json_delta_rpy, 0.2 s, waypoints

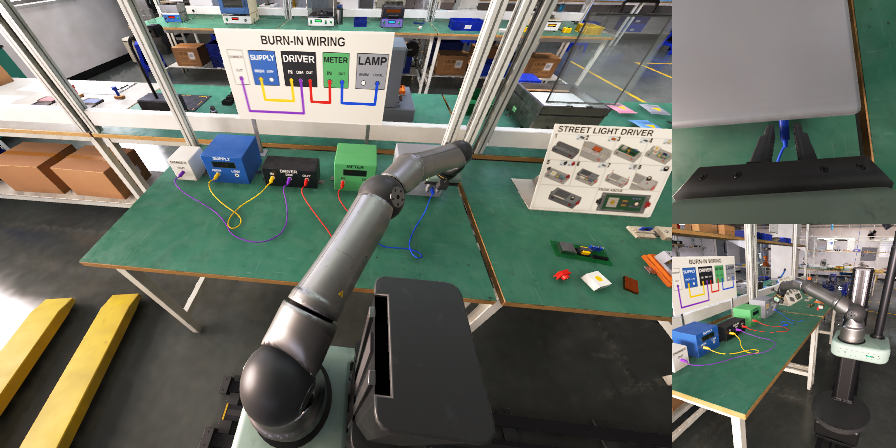R -349 -692 55, 0 -39 -92, -100 0 0, 26. Base. Head -84 48. Camera -59 72 660, 7 -67 -74, -99 -10 0

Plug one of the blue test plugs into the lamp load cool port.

{"arm": {"position": {"x": -0.1, "y": -0.2, "z": -0.3}, "rotation": {"roll": 0.1, "pitch": 0.1, "yaw": -0.1}}, "base": {"forward": 0.1, "left": 0.0, "turn_left": 0.0}, "head": {"pan": 0.2, "tilt": 0.0}}
